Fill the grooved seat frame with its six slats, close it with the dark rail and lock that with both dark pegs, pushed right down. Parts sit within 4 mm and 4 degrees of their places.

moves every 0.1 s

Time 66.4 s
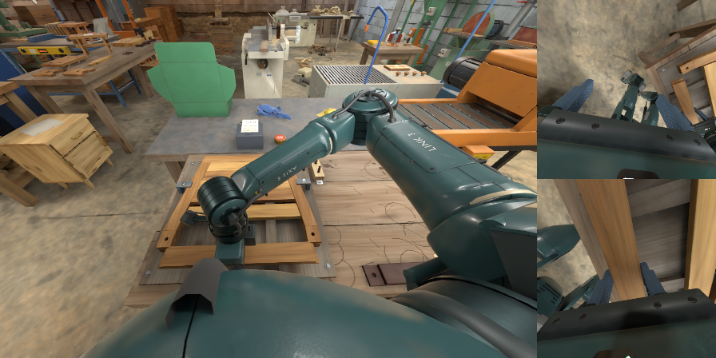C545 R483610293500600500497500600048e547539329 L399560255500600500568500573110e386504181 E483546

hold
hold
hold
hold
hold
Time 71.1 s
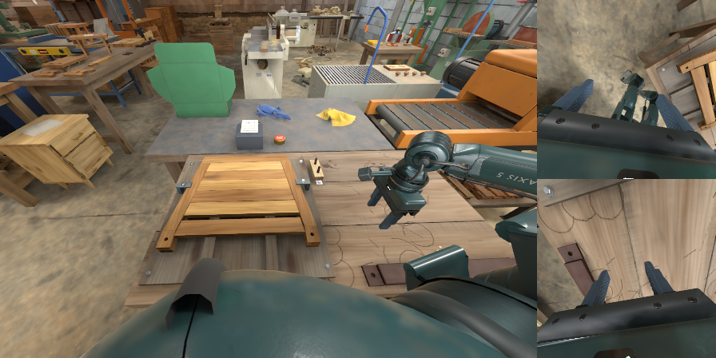C545 R578605317500600500496500600062e631540264 L399560255500600500568500573110e386504181 E483546

R545504466
R545506466e496504434
R545509467e491502438
R545513467e487499443
R543517468e485498451
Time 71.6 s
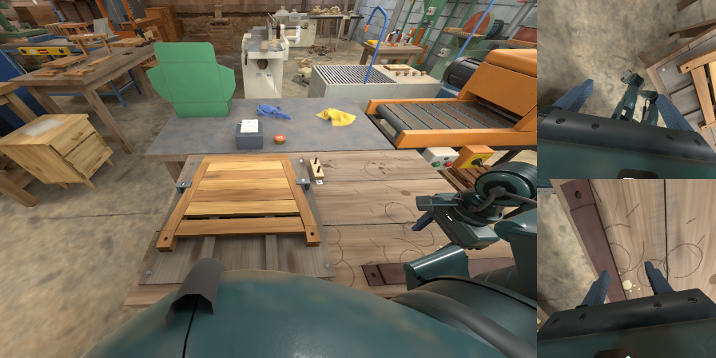C545 R602609299500600500496500600062e628542229 L399560255500600500568500573110e386504181 E483546

R540518471
R533516477
R522511484
R511506491500500500500
hold
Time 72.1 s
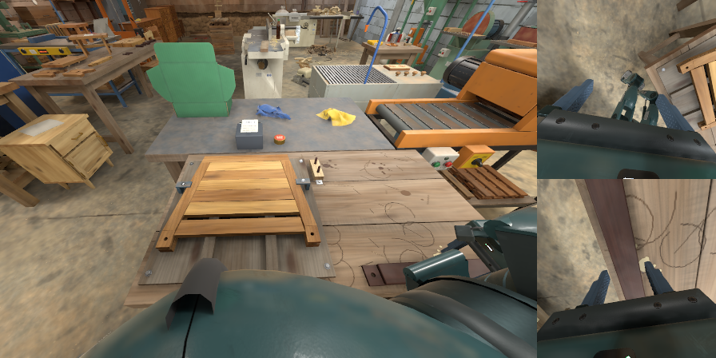C545 R617616288500600500496500600062e623540216 L399560255500600500568500573110e386503181 E483546

hold
hold
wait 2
R499500501
hold
hold
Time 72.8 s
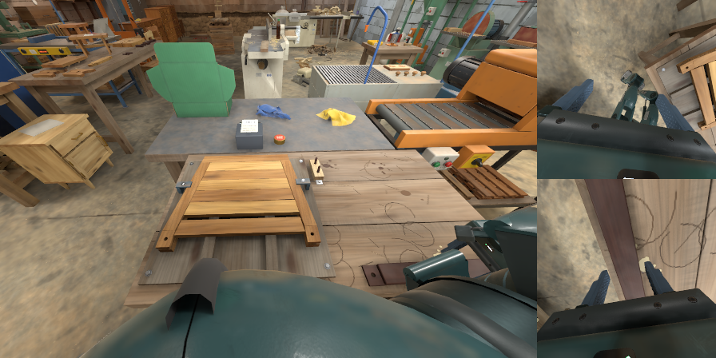C545 R617616288500600500496500600062e623540216 L399560255500600500568500573110e386503181 E483546

hold
R501507501500499500500
R502515501
R502518501e505493509
R501516500
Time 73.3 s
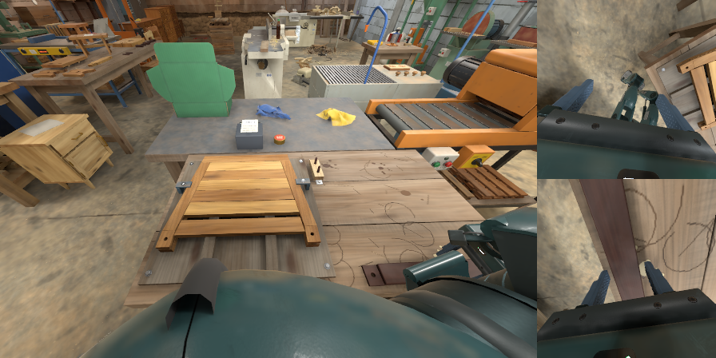C545 R617622288500600500495500600062e624539218 L399560255500600500568500573110e386504181 E483546

R500510500
hold
R500500500
R500500500500500500474
hold
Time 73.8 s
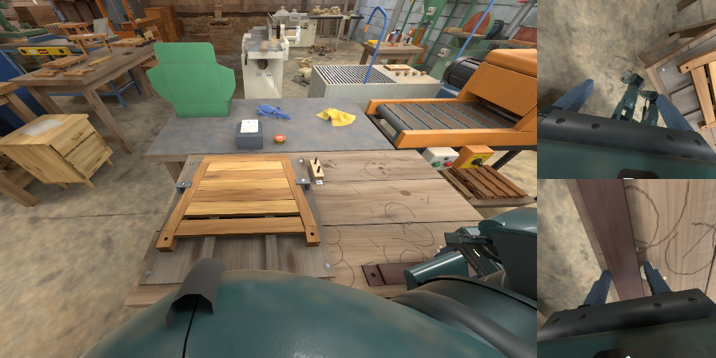C545 R617624288500600500495500600053e625539220 L399560255500600500568500573110e386504181 E483546

R500500500
hold
hold
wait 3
R500489500
R499477500
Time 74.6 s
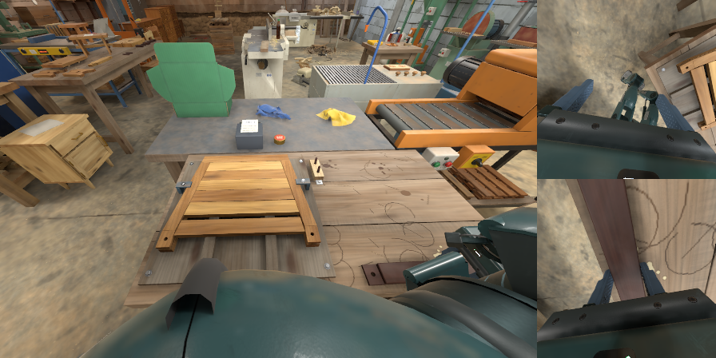C545 R617622288500600500495500600047e624538219 L399560255500600500568500573110e385504181 E483546

R497464502e496493492 Le500500499
R493458505e497494495 Le500500499
R482466514e504497509
R471480524e512500526
R462492532e517504543
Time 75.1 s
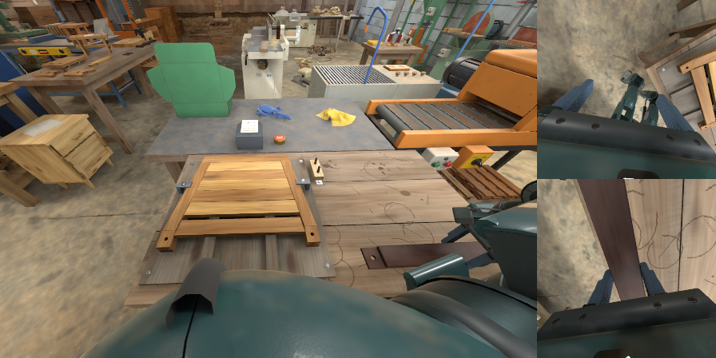C545 R610606294500600500496500600047e626536222 L399560255500600500568500573110e386504181 E483546

R457497535e517506554
R455500536e513506560
R456500536e508505564
R455499537
R455499537
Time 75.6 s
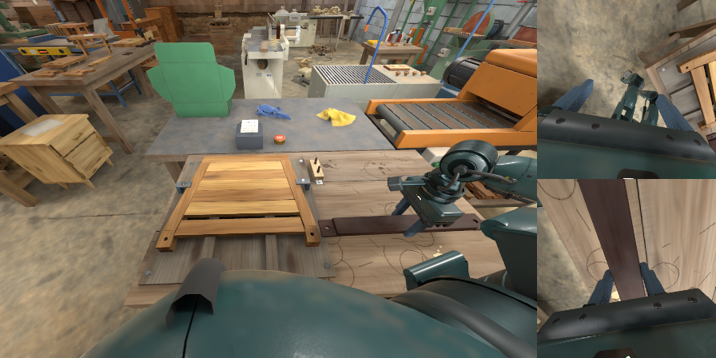C545 R586605313500600500495500600047e632538254 L399560255500600500568500573110e386504181 E483546

R455499536
R454499536500499500500
R454499532
R451499528
R447499521501500500500
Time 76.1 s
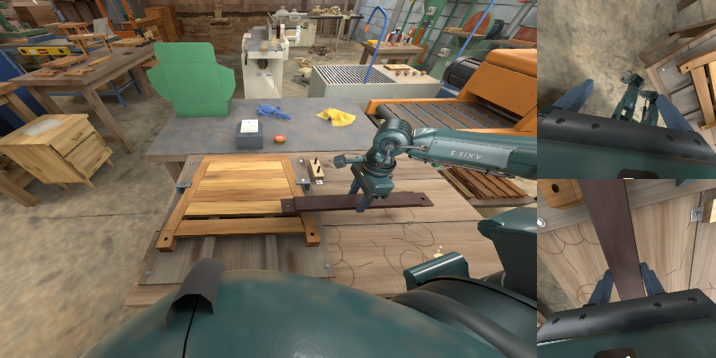C545 R564605329500600499495501600047e623538288 L399560255500600500568500573110e386503181 E483546

R444499513e466497552
R444499502
R445498493
R447499483500500500500
R448499476
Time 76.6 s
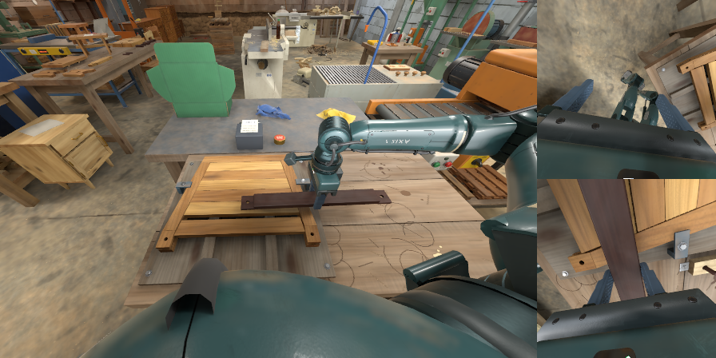C545 R532605331500600500496500600047e604538312 L399560255500600500568500573110e386504181 E483546

R452499470e463499527
R454499466
R455499465500501500500
R456500464
R456500464
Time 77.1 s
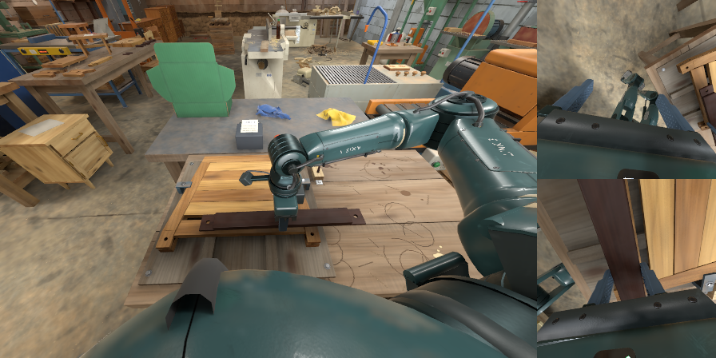C545 R507605313501600500497500600047e580539325 L399560255500600500568500573110e386503181 E483546

R455501464
R455504465
R457508467
R465514472e452510500
R476519480
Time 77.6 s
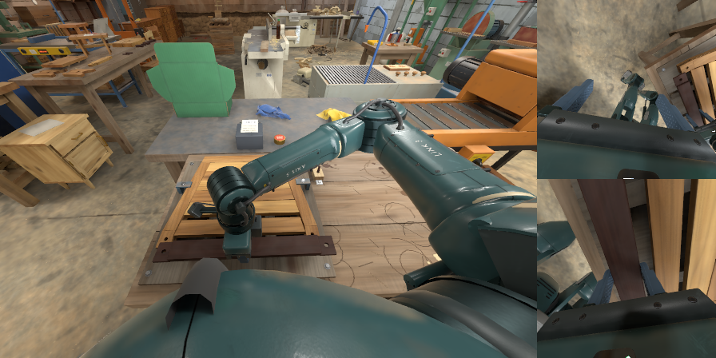C545 R484609295501600500497500600047e551544329 L399560255500600500568500573110e386504181 E483546

R487522490
R496522497
R500513500
R500504500
hold
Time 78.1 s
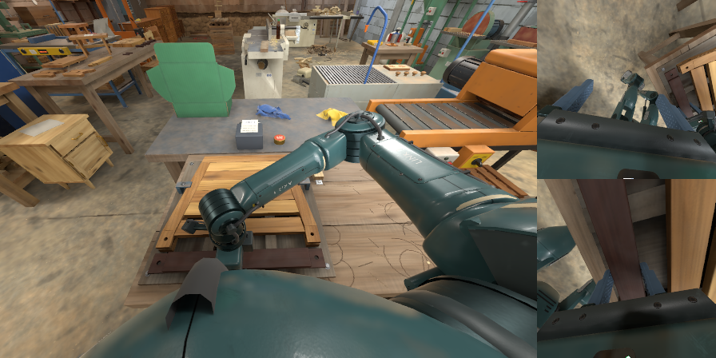C545 R481617292500600499496501600047e546549328 L399560255500600500568500573110e386504181 E483546

hold
R499501502501499500500
R498502504501497500500
R498502508
R500502510
R503502509
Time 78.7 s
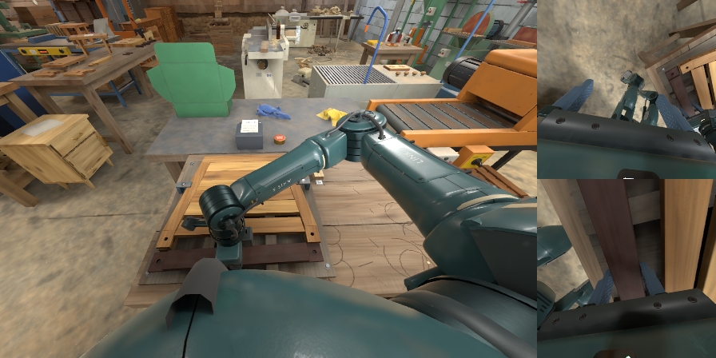C545 R480617295500600500494500600047e547549328 L399560255500600500568500573110e386504181 E483546

R505502507
R504502507500501500500
R502502509
R500502513500501500500
R499502515500501499510
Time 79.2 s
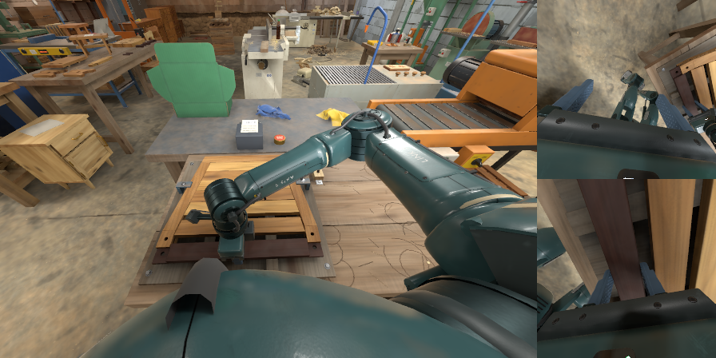C545 R481617299499600500495500600048e549548329 L399560255500600500568500573110e386504181 E483546

R499502516500501499507
R499501514
R500500510
R500500505
hold
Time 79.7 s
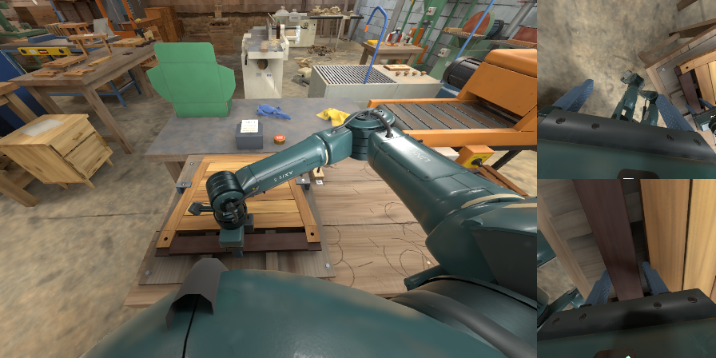C545 R481618304500600500496500600054e550548329 L399560255500600500568500573110e386504181 E483546

hold
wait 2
R500492500
R500484500
R500483499500505500500
R500489497500512500540
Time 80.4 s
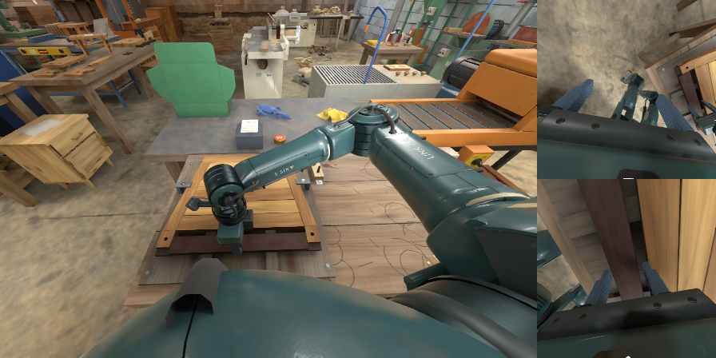C545 R481614304500600500497500600054e551546329 L399560255500600500568500573110e386504181 E483546

R500495493500523500540
R501499490501535500540
R501500489501543500535
R501500488500547500500
R501500488500547500500e496505499
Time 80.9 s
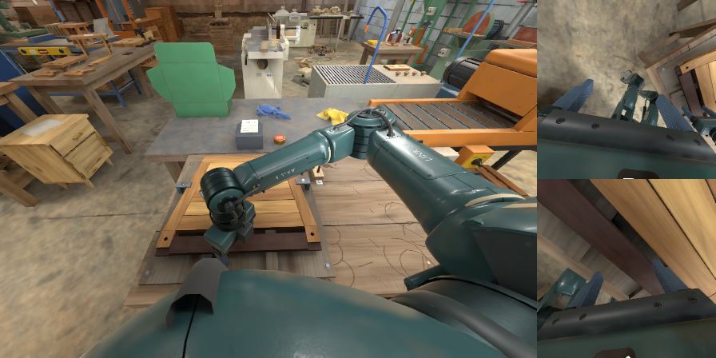C545 R481612300500600500551500586087e550548329 L399560255500600500568500573110e386504181 E483546

R501501488500548500500
R501500489500546500500
R501500489500544500500
R500502491500535499500
R500505494500524499500
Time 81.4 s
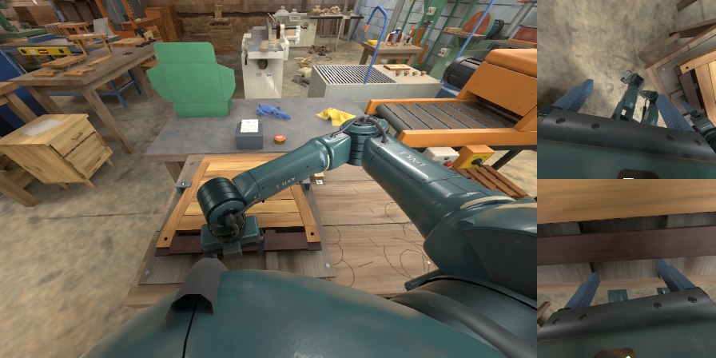C545 R481612293500600500599500515100e548552328 L399560255500600500568500573110e386503181 E483546

R500511498500513500500
R500515503500505500500
R500511509500501500500
R500504514
R500500516
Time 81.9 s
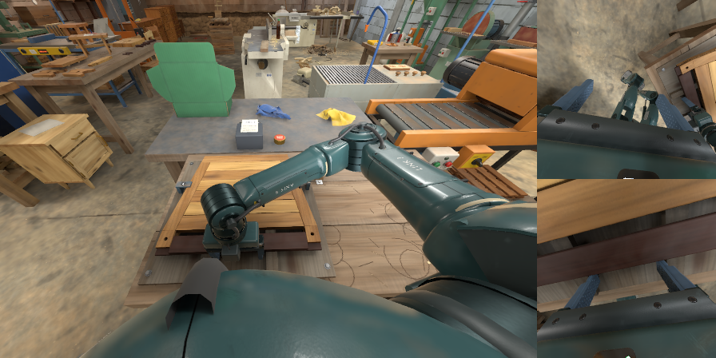C545 R481617295500600500600500503100e549555327 L399560255500600500568500573110e386503181 E483546

R499500516
R499500510
hold
hold
R500500503
R500499502
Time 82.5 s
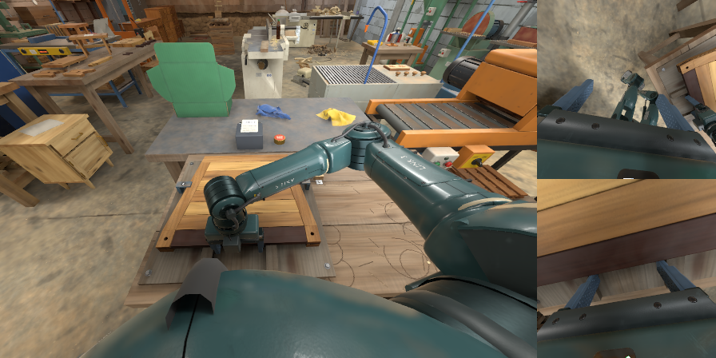C545 R481617299500600499600500504100e551554328 L399560255500600500568500573110e386503181 E483546

R500496499
R500490495
R501478495
R503470499500498500460
R509473510500493500460
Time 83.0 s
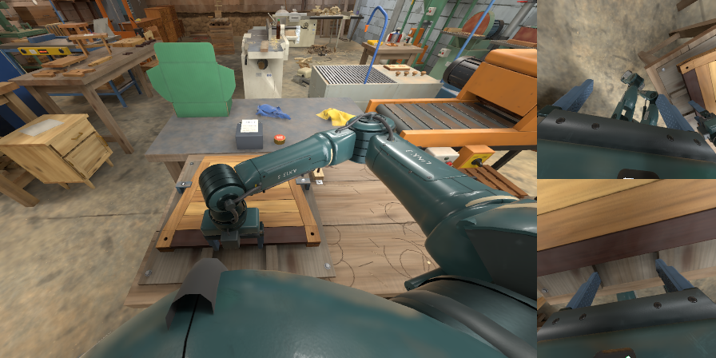C545 R482608298500600500600500505097e551550328 L399560255500600500568500573110e386503181 E483546

R517481520500486500460
R526491530500479500460
R532497537500474500460
R535500540499472500460e546491494
R535500541499472500462e543489492
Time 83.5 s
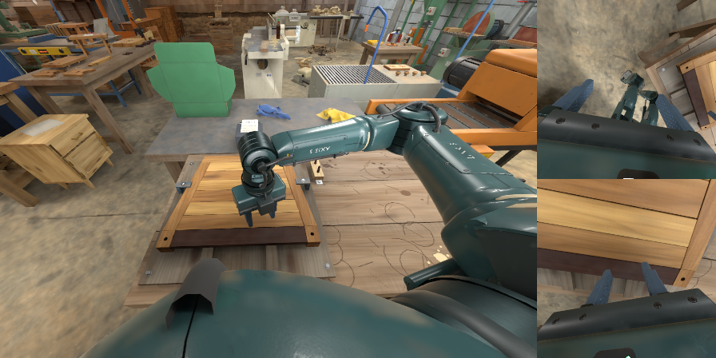C545 R497603316500600499589500546047e570545328 L399560255500600500568500573110e386504181 E483546

R536500542500471500500
R536500541500471500500
R536500541500470500500
R535500541500470500500
R535500541500471500500
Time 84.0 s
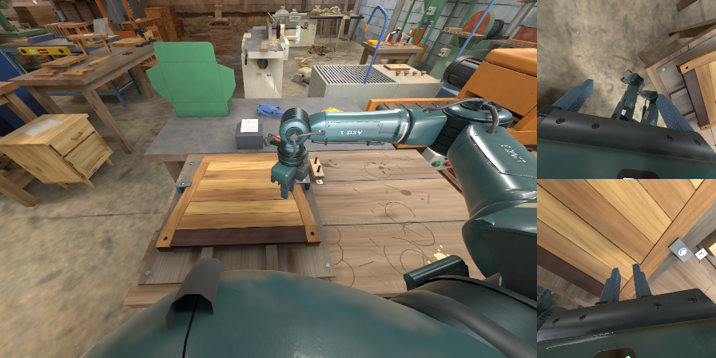C545 R516603338500600499553500585023e588541322 L399559255500600500568500573110e386503181 E483546

R536500542501471500500
R535500542501471501500
R535501542500472501500
R535503541500475500500e508497495
R535505540500480500500e505496497
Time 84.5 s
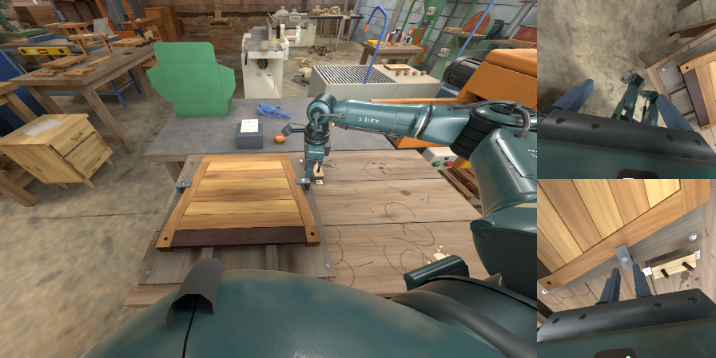C545 R535604360500600500508500600023e596541317 L399560255500600500568500573110e386504181 E483546

R535508541501486500500
R532510538501491500500
R525509530500495500500
R517507520
R508504510
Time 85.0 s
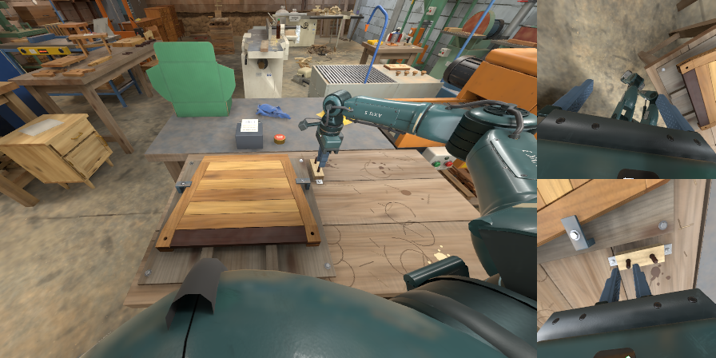C545 R549608376500600499497501600023e595541317 L399559255500600500568500573110e386503181 E483546

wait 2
R500500500
R500501500
R499506500
R499512500
R499515500
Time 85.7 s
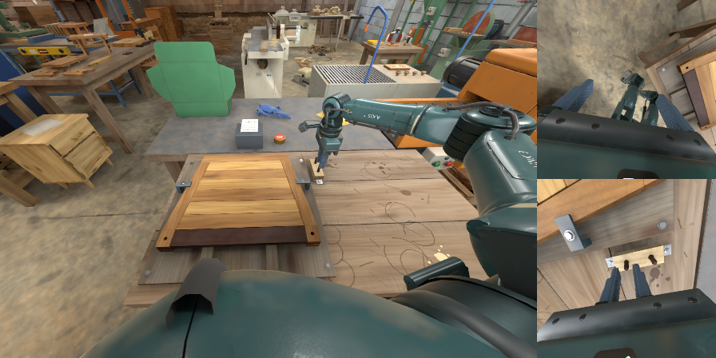C545 R549611376500600500497500600023e595543318 L399559255500600500568500573110e386503181 E483546

R500514500
R500508500
hold
hold
R500500500500500500478
hold
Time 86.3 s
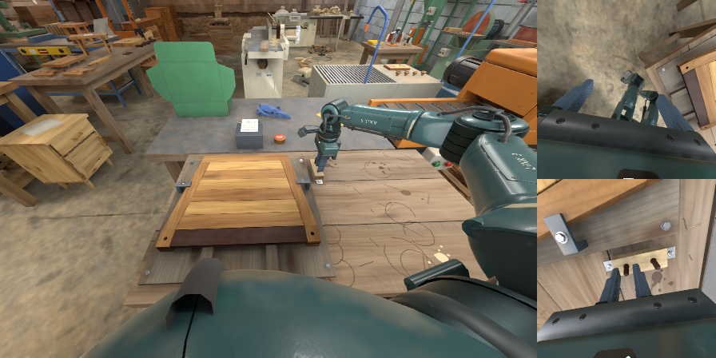C545 R549614376500600500497500600022e594544318 L399559255500600500568500573110e386503181 E483546

hold
hold
hold
hold
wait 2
R500491500
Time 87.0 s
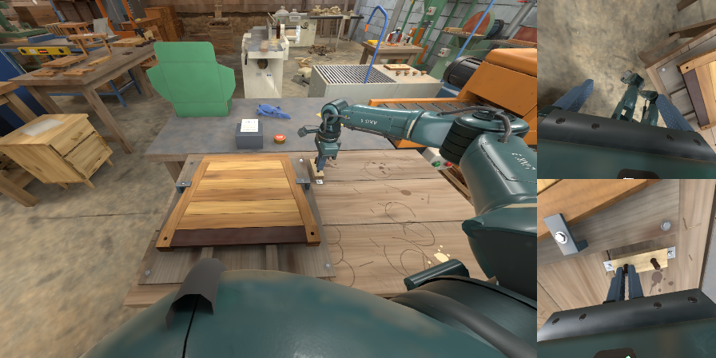C545 R549614376500600500497500600008e594544318 L399559255500600500568500573110e386503181 E483546

R500481499
R499469497
R498463492
R495469481
R492481469
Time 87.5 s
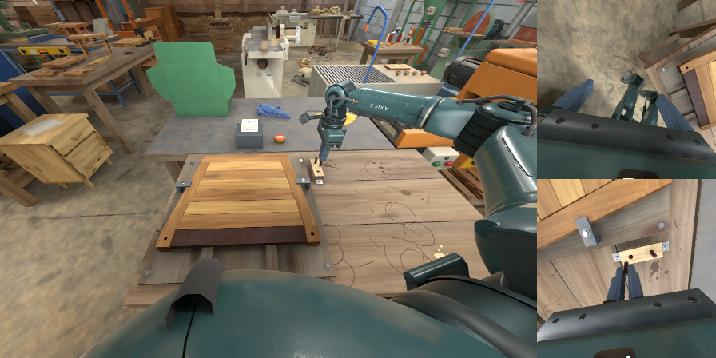C545 R548600372500600500497500600008e598539316 L399559255500600500568500573110e386503181 E483546

R489492458
R487498451
R486501449500500500500
R486501448e511498490
R487501449e510497491
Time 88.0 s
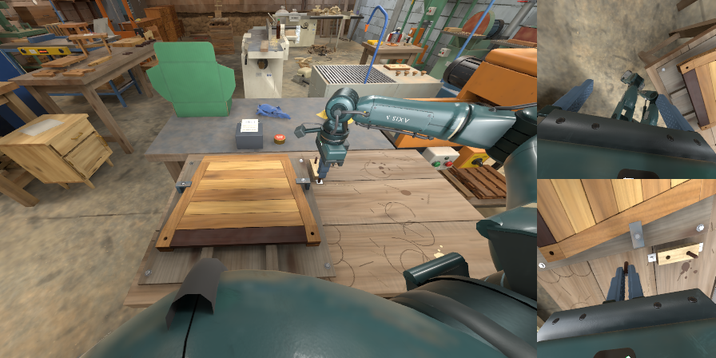C545 R541598348500600501497499600008e606538309 L399559255500600500568500573110e386503181 E483546

R487501448
R486502449
R486501450499500499500
R487501450
R487500453
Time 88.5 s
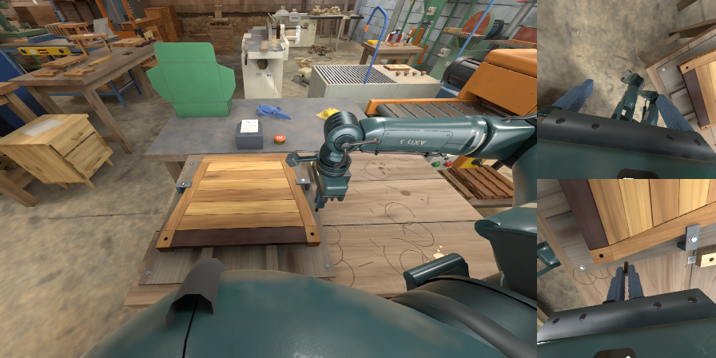C545 R534599320500600500497500600008e608539308 L399560255500600500568500573110e386504181 E483546

R490500463
R493500475
R497501488
R499501496
hold
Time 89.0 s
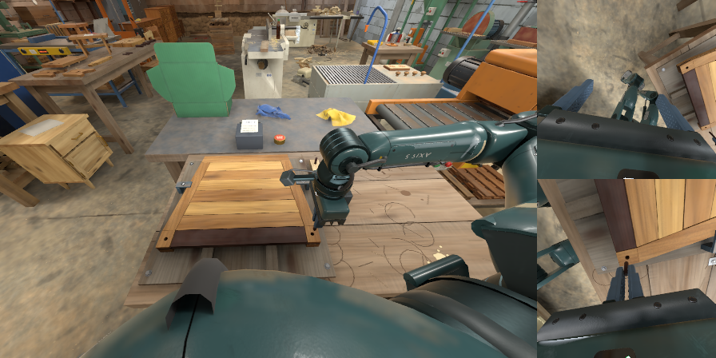C545 R531599309500600500497500600008e606540310 L399560255500600500568500573110e386504181 E483546

hold
R500508501
R500515502e498503501
R500517502
R500514501
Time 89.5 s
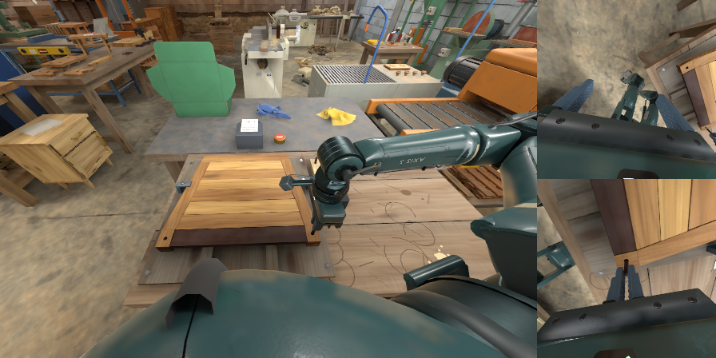C545 R531603309500600500497500600008e606540310 L399559255500600500568500573110e386503181 E483546

R500514500
R500516500
R500518500
R500519500500500500500
R501514500
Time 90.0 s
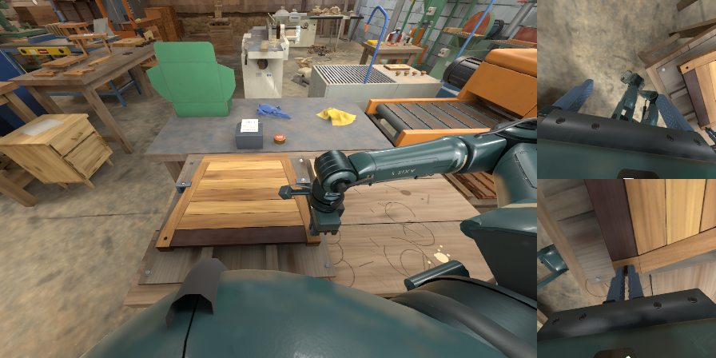C545 R531611309500600500497500600008e605544310 L399559255500600500568500573110e386503181 E483546

R501508500
hold
hold
R500506500
R500508500
hold
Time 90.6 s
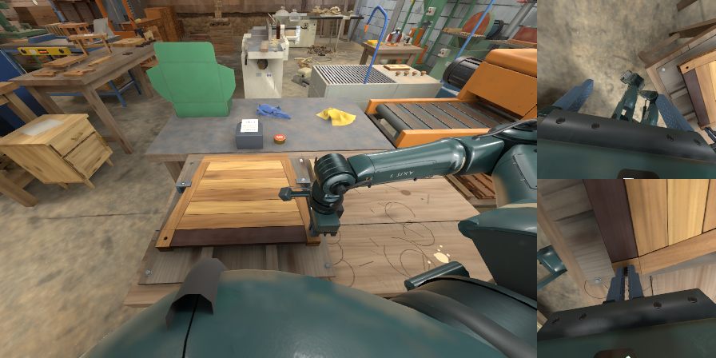C545 R531612310500600500497500600008e605544310 L399559255500600500568500573110e386503181 E483546

hold
hold
R501504500500500500512
R501501500
R500500500
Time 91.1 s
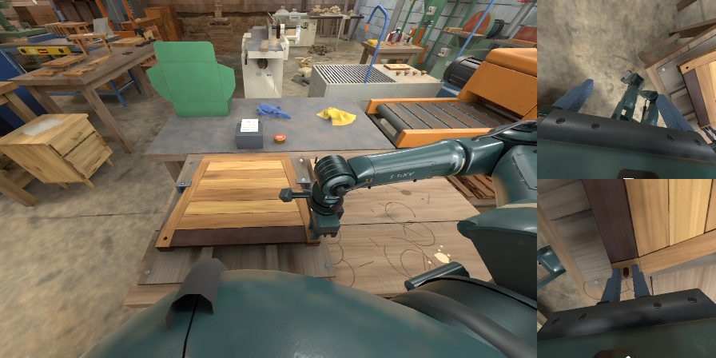C545 R531613309500600500497500600020e605545310 L399559255500600500568500573110e386503181 E483546

hold
hold
hold
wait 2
R500490501
R501481503
